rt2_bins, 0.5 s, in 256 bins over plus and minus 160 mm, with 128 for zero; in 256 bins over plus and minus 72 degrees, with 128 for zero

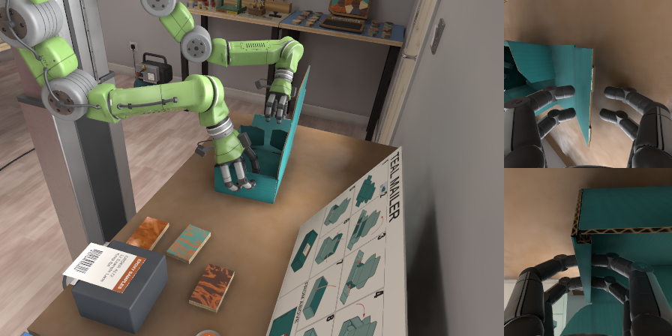R 502 -118 43, 48 4 -88, -8 100 0, 4, tips 18 -11 130, 18 9 130, -18 9 131, -18 -12 131. L 462 238 27, 5 -61 -79, -7 79 -61, 38, tips 18 29 131, 18 -25 131, -18 -25 131, -18 25 131. Base. Camera 709 -793 593, -24 78 -58, 94 33 6

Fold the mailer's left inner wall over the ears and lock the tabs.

0 128 128 128 128 128 128 255 128 128 129 128 128 129 128 128 128 128 128 128 128 128 128 128 128 128 210 128 124 128 128 134 128 128 134 128 128 122 128 128 128 128
